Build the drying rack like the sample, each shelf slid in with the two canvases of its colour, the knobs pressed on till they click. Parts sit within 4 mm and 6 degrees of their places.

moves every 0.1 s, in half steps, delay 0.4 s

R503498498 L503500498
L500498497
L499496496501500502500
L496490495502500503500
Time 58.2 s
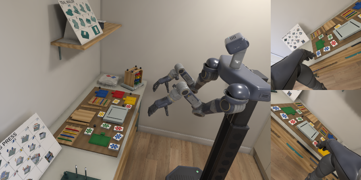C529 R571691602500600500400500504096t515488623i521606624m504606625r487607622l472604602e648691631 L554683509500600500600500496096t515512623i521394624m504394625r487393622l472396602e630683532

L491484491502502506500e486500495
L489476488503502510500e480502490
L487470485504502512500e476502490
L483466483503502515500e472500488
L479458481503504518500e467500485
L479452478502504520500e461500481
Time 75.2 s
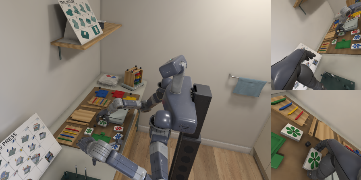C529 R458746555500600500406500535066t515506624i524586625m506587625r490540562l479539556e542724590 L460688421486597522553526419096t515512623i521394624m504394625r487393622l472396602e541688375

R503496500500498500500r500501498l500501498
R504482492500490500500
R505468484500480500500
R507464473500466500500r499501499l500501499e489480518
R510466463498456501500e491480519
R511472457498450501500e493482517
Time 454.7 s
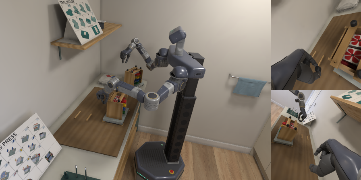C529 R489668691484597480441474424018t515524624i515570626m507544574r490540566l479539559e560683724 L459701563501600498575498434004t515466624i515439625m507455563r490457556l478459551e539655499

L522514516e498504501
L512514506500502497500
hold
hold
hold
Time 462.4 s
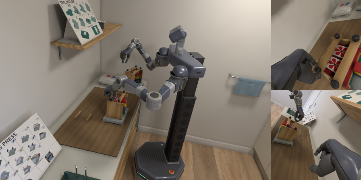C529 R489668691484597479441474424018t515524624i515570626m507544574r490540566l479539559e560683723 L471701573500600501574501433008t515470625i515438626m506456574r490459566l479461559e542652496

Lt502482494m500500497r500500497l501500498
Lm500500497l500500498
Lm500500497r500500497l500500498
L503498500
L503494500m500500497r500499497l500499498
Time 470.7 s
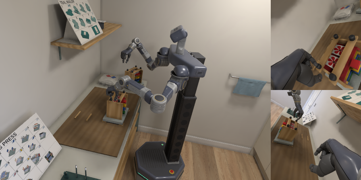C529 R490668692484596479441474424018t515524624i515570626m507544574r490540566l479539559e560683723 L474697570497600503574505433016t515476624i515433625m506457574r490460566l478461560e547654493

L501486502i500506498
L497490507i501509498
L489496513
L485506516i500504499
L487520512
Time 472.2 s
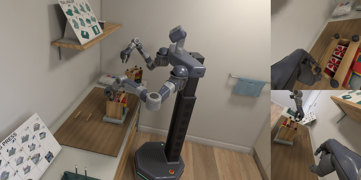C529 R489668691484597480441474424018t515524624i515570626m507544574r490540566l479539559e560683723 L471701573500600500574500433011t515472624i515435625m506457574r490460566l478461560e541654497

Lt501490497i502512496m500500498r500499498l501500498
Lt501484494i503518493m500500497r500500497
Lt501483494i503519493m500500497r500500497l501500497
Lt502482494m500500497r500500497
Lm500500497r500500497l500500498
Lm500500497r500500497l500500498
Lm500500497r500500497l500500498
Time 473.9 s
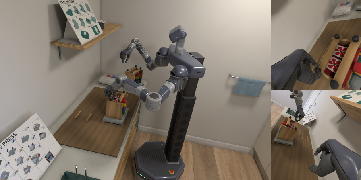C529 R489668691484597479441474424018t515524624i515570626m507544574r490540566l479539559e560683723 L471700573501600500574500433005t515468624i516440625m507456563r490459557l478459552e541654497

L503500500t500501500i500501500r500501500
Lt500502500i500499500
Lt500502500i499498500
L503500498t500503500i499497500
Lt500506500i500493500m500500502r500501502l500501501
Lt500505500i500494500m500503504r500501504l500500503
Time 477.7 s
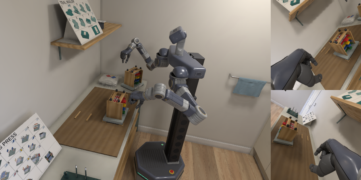C529 R489668691484597480441474424018t515524624i515570626m507544574r490540566l479539559e559683724 L513666503479597516577526441017t515476624i515431626m507457574r490460566l479461560e606664485

hold
L503500500
hold
hold
hold
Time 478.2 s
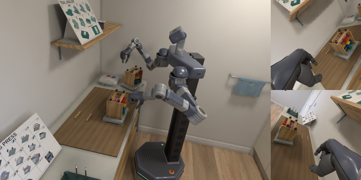C529 R489668691484597480441474424018t515524624i515570626m507544574r490540566l479539559e559683724 L513666503479597515576526441017t515476624i515431626m507457574r490460566l479461560e606664485

hold
hold
hold
hold
hold
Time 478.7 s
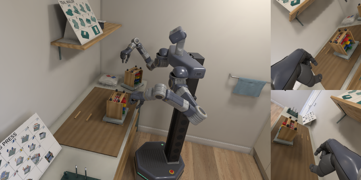C529 R489668691484597480441474424018t515524624i515570626m507544574r490540566l479539559e559683724 L513666503479597516577526441017t515476624i515431626m507457574r490460566l479461560e606664485

done
